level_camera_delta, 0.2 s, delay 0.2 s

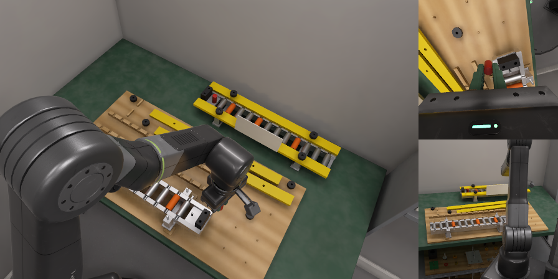R 80 779 307, 0 100 0, -72 0 -69, 15. Base. Camera 905, 5 84 54, 100 -6 0

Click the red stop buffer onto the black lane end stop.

R433509493500474500485 B500500500
